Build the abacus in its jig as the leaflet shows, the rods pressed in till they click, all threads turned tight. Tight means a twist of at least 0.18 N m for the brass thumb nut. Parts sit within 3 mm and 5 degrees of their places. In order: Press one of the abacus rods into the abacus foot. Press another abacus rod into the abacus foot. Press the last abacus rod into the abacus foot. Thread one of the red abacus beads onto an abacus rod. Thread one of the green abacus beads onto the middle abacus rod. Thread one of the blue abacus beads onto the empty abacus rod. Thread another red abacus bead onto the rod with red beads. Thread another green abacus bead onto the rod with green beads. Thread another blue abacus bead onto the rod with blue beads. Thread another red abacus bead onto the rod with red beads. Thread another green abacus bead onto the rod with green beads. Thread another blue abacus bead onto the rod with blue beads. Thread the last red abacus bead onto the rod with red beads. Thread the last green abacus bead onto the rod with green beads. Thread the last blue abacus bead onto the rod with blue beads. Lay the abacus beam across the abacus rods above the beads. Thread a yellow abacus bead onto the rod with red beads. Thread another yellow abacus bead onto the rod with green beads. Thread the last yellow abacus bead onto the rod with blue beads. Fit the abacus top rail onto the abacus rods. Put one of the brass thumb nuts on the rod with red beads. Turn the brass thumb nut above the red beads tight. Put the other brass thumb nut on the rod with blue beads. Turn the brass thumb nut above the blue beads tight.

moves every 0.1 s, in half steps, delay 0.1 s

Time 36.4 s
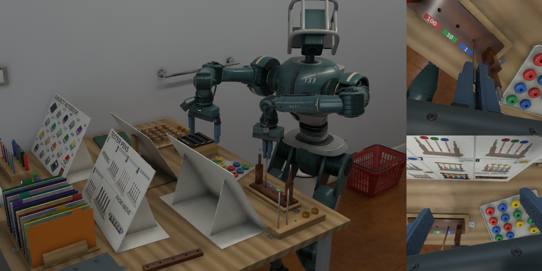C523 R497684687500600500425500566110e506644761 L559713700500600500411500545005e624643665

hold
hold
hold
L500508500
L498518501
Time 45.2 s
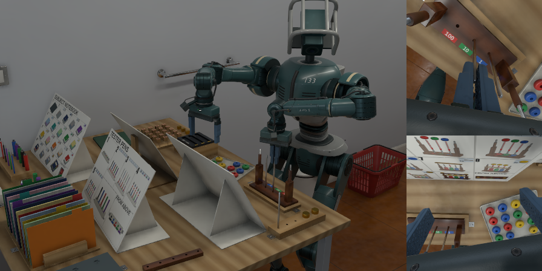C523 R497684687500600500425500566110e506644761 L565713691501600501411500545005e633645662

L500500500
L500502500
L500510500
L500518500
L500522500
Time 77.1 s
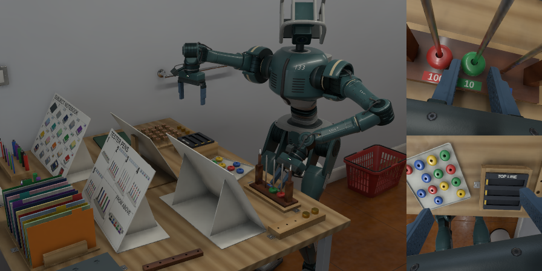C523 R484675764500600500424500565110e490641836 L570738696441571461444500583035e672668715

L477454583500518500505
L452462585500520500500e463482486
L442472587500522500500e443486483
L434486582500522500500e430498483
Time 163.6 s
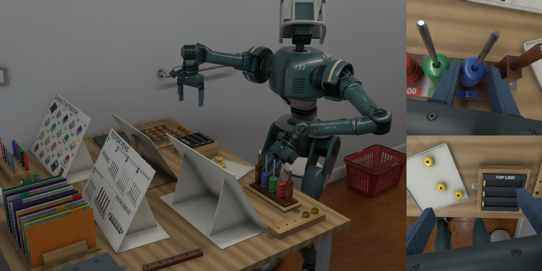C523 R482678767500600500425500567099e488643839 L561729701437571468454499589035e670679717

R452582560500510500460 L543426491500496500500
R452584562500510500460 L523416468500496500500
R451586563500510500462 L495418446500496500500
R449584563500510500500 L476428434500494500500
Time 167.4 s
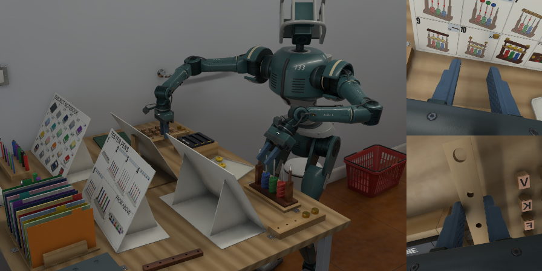C523 R451732808500600499452500588025e483666875 L551703670440571463447500585035e656669712

R558440449502538499500
R563446445500540500500
R567452444500540500500e495480463
R568454441500540500500e498480458
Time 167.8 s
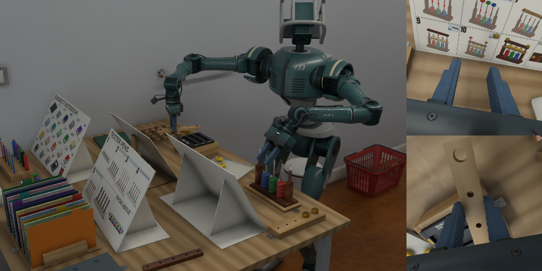C523 R465718796500600500482500598025e483661869 L551703670440571463447500585035e656669712

R568458441500540500500e498482454
R570462440500540500500e500486447
R569462439500540500500e502484442
R571464438499538498500e505480438
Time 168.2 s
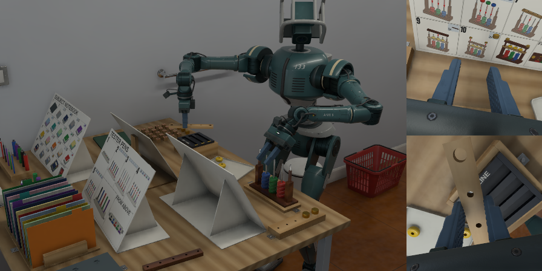C523 R479710784499600500510500599025e483657859 L551703670440571463447500585035e656669712

R573464437499540498500e508480435
R572464440500540500500
R572466440500540500500
R573466437500540500500
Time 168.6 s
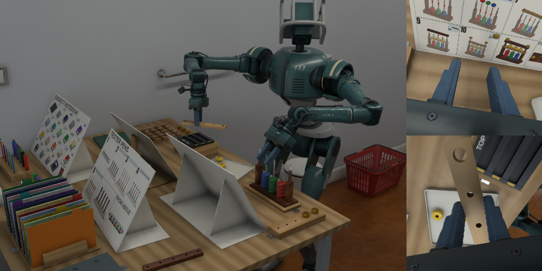C523 R494703771500600500538500593025e485653845 L551703670440571463447500585035e656669712

R573466437500540500500
R570468440500536500500
R557474452499530498500
R542480463499524498500
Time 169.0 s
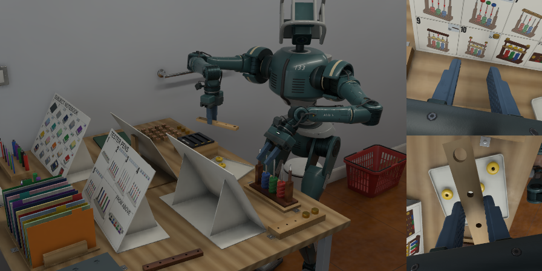C523 R508696758500600500560500580025e490650831 L551703670440571463447500585035e656669712

R522490479
R508498493498504501500
R500500500
R498500501500500500500
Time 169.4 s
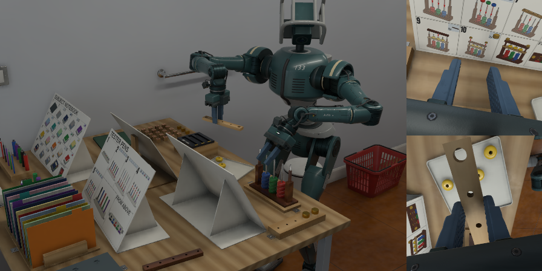C523 R511695756500600499565500576025e492649828 L551703670440571463447500585035e656669712

R500500500
hold
B500502499
B500505498
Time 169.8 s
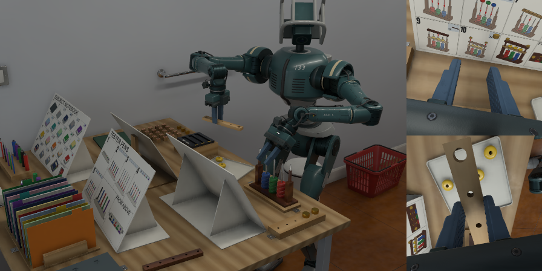C523 R511695756500600500565500576025e492649828 L551703670440571463447500585035e656669712

B500508497
B500512496
B500515495
B499518494
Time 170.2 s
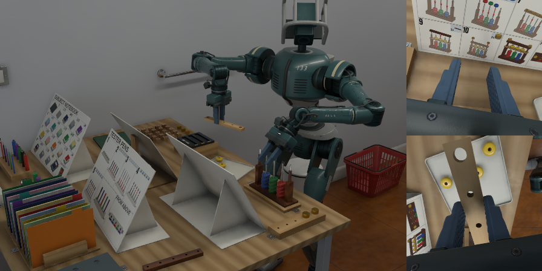C523 R513695754500600500566500576025e494649827 L552703669439571463448500586035e657669710

B499521492
B499524491
B499527490
B499529490
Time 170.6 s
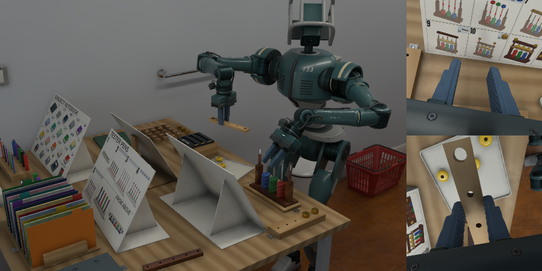C523 R519695750500600500568500574025e503649823 L556703664438571465451500587035e663669701

B499531489
B499534488
B499536487
B499537486
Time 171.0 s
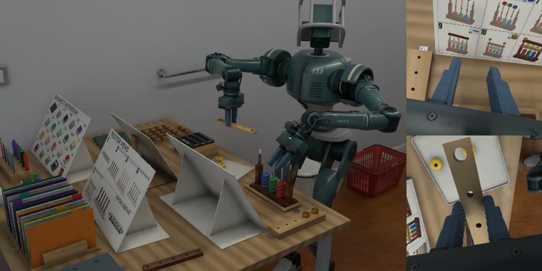C523 R527695745500600500570500571025e513649818 L561703657437571467454500589035e669669691

B499538485
B499539485
B499541485
B499541486
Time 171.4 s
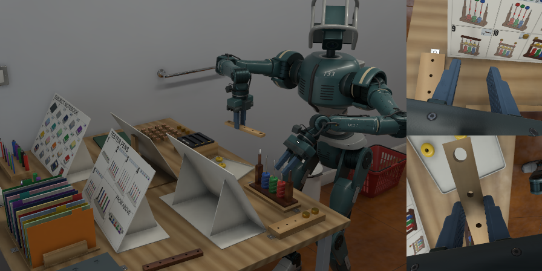C523 R536695738500600500573500568025e525649812 L566703649436571470457500590035e675669678

B499541485
B499541485
B499541485
B499540486
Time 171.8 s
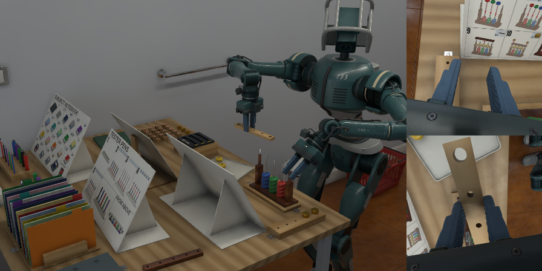C523 R544695732500600500576500565025e534649807 L571703641435571472461500592035e680669668

B499539486
B499538486
B499537486
B499536487
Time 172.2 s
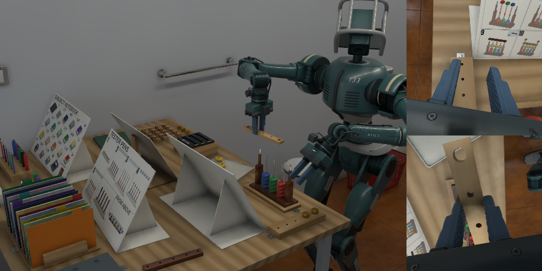C523 R552695724500600500578500562025e546649800 L575703633434571475465500594035e686669655

B499533488
B499531489
B500528489
B500526490
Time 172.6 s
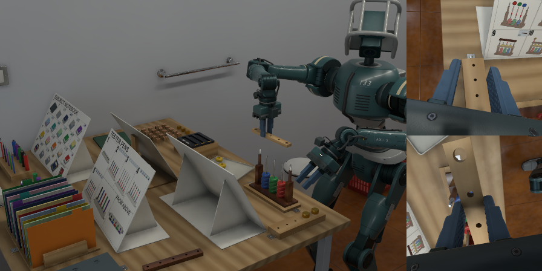C523 R559695718500600500580500560025e555649793 L579703625433571477468500595035e690669644

B499523492
B499520493
B499517494
B500514495
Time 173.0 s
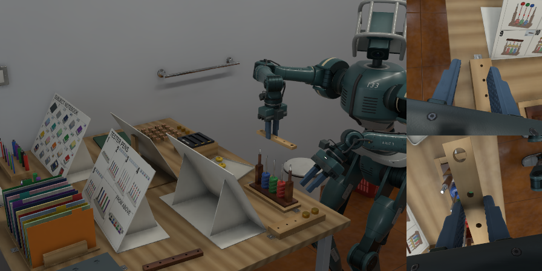C523 R564695713500600500582500558025e563649788 L581703620432571479470500596035e693669634

B500510496
B500507497
hold
hold
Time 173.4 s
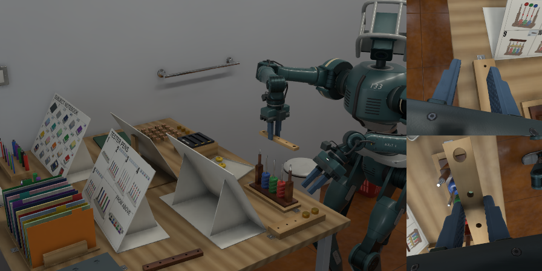C523 R565695711500600500582500557025e565649786 L582703618432571480471500596035e694669631

hold
R502512499
R506522498
R506518498
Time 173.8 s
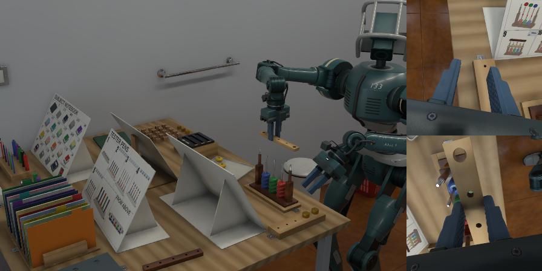C523 R566696711500600500582500557025e565649786 L582703618432571480471500596035e694669631

R502506499
hold
hold
R493506481
R486512462
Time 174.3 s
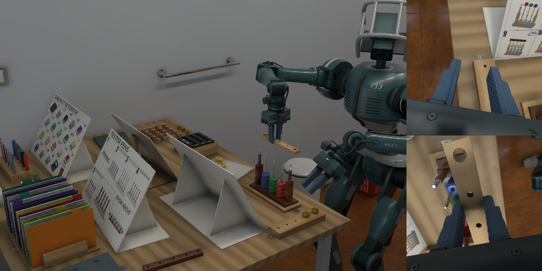C523 R566698710500600500582500557025e565650785 L582703618432571480471500596035e694669631

R485518452500502500500
R485516454
R490510472
hold
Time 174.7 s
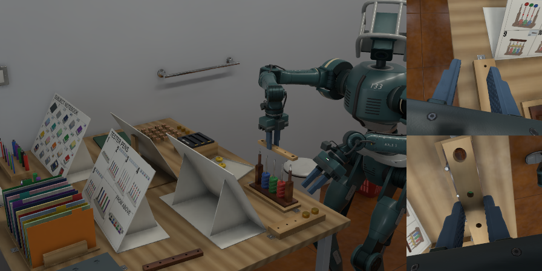C523 R563701702500600500583500556025e567652777 L582703618432571480471500596035e694669631

hold
hold
R495502487
R489504476
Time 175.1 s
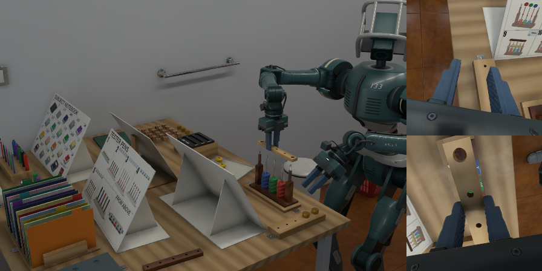C523 R562701701500600500583500556025e568652775 L582703618432571480471500596035e694669631

R489512476
R492518484
R497524492
R499524496
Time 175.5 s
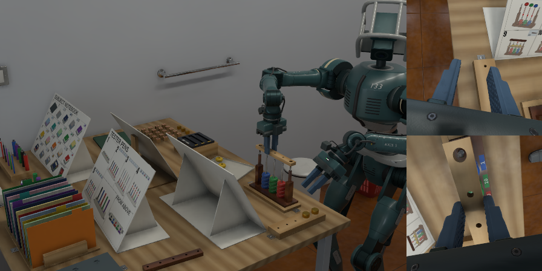C523 R561705697500600500583500556025e569654772 L582703618432571480471500596035e694669631

R500522500
R500516500
R500508500
hold
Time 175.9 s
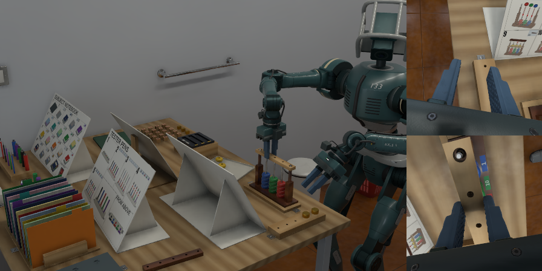C523 R560708697500600500583500556025e569655772 L582703618432571480471500596035e694669631

R500500500
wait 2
R500506500
R500512500
R500516500
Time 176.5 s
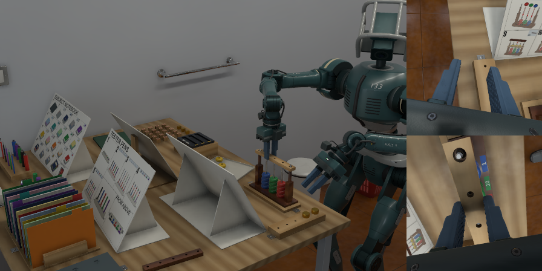C523 R560709697500600500583500556025e569656772 L582703618432571480471500596035e694669631

R500512500
R500508500
hold
hold
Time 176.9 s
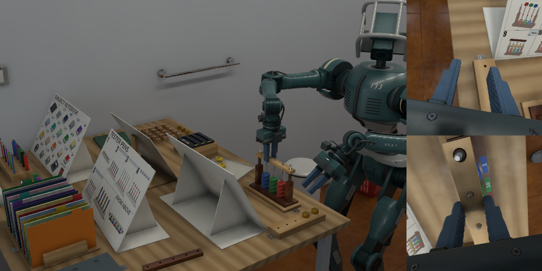C523 R560712697500600500583500556025e569657772 L582703618432571480471500596035e694669631

hold
R500514500
R500530500
R500540500
R500538500
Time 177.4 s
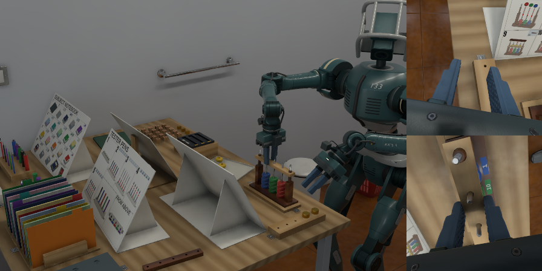C523 R560715697500600500583500556025e569658772 L582703618432571480471500596035e694669631

R500530500
R500524500499500498515
R500514500
hold
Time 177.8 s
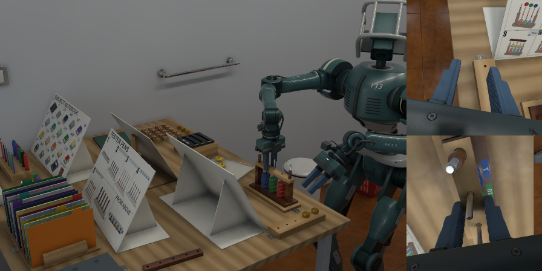C523 R560722697500600500583500556030e569662771 L582703618432571480471500596035e694669631

hold
hold
hold
R500476500
R500448500
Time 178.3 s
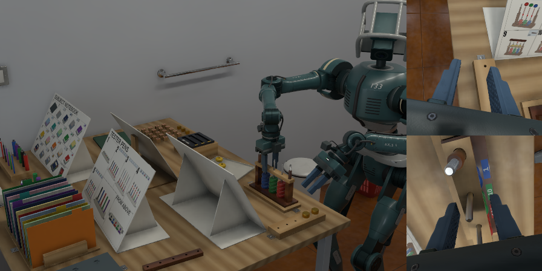C523 R560720697501600500583500556040e569662772 L582703618432571480471500596035e694669631

R496424501498502501500
R491416503497508499500
R481430507492518496500
R476454509489528493500
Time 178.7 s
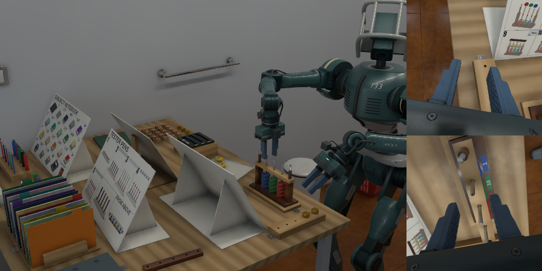C523 R559706697501600498585500553040e568656773 L582703618432571480471500596035e694669631

R467474514486534492500
R461480516485536493500
R456488520483536495500
R453494522483536495500
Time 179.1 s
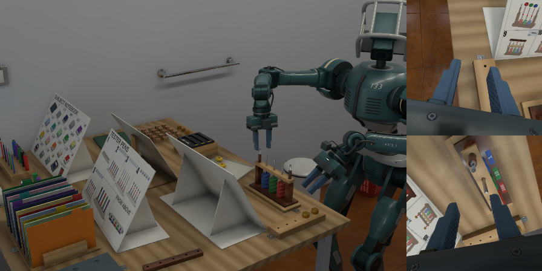C523 R552700700504599487595500531040e566654779 L582703618432571480471500596035e694669631

R451500522483536495500
R451506524484536497500
R452512526483536500500
R448518527484536502500
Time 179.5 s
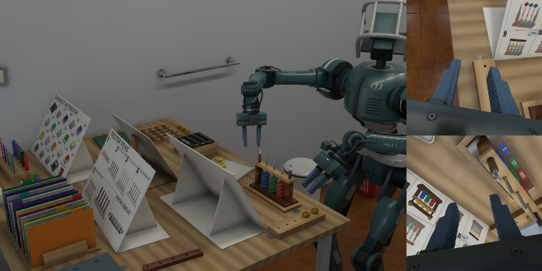C523 R542701705501597474600500506040e564656789 L582703618432571480471500596035e694669631

R449526529482534502500
R452532530482534504500
R452534530484536504500
R452534530484536504500
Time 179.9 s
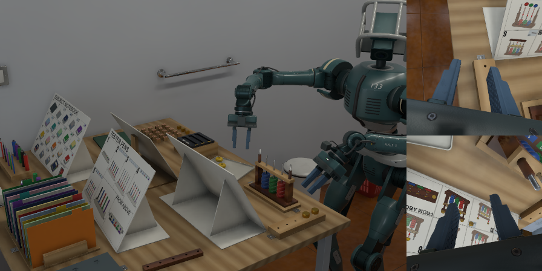C523 R532706711491593463598501480040e563660801 L582703618432571480471500596035e694669631

R452536532484536504500
R453538534482536504500e504516545
R452538532484534508500
R452540532487534511500
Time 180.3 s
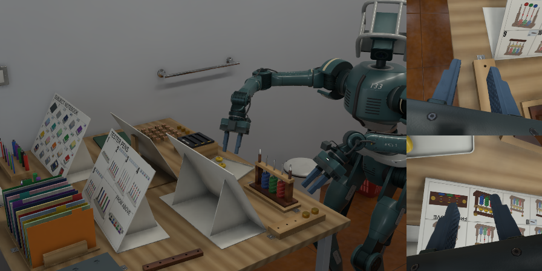C523 R520715719476586456588500453040e563665812 L582703618432571480471500596035e694669631

R455544534487536511500
R455544535487536511500
R455544535487536511500
R455542535488536513500
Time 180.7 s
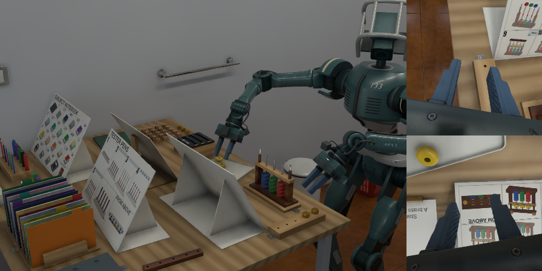C523 R512723725460581456576502435040e564668817 L582703618432571480471500596035e694669631

R457542535488534513500
R459542534487534511500
R464536530490530508500
R474524522492522507500
